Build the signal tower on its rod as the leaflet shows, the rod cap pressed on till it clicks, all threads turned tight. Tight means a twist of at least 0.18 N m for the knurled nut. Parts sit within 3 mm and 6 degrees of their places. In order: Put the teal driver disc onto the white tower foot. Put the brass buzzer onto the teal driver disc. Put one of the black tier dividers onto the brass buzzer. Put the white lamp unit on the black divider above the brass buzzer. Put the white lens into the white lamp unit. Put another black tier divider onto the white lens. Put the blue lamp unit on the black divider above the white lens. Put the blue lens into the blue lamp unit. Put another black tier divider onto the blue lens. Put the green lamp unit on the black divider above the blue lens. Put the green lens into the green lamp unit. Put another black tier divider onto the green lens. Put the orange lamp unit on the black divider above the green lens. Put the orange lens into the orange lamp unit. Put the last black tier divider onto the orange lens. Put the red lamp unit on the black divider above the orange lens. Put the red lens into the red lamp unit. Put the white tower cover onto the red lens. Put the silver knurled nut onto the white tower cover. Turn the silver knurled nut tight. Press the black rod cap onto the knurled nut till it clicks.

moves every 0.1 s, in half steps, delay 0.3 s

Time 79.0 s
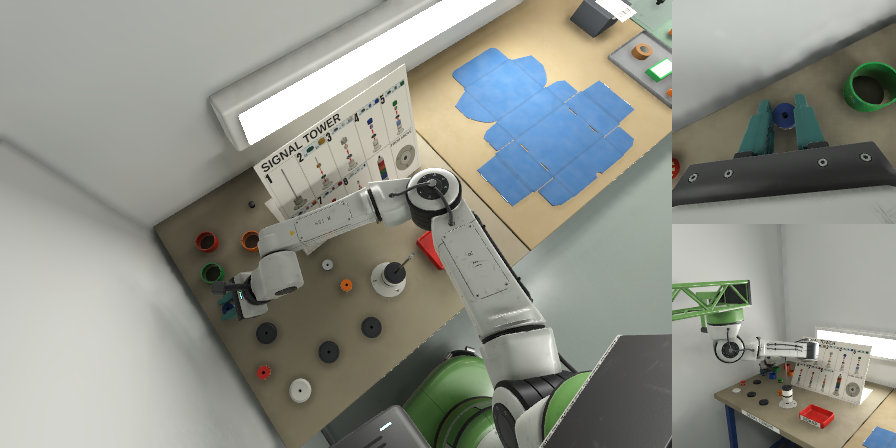C570 R438708269434571476467500594026e549643314

R570424519
R573426520
R576430519
R578432518
R582434519
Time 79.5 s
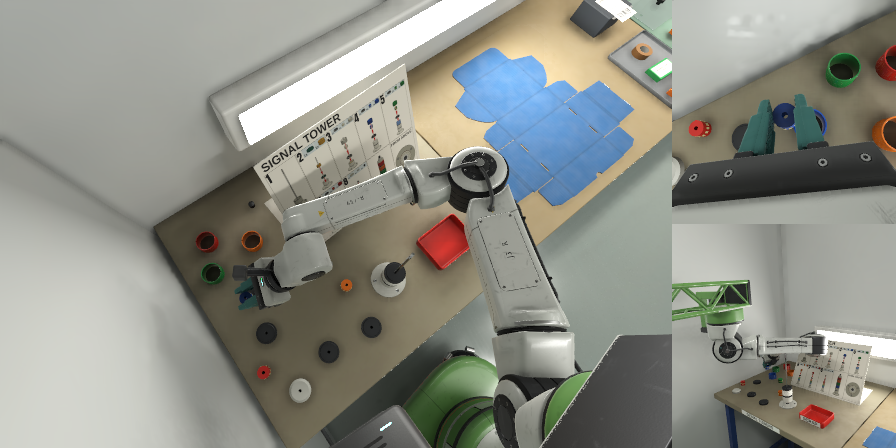C570 R453690273433571477467500594026e564632318

R583436517
R583436517
R583436517
R583436517
R583436517
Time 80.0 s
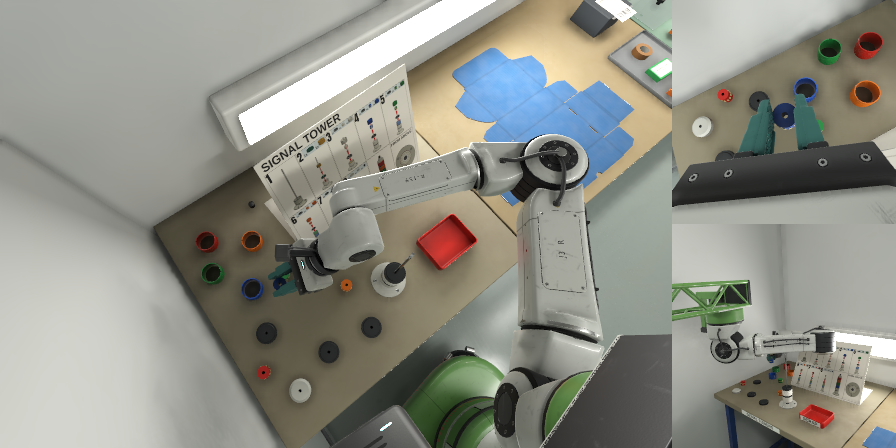C570 R474673278434571476467500594026e589621318

R583434517
R583436517
R583438517
R585442518
R589446519
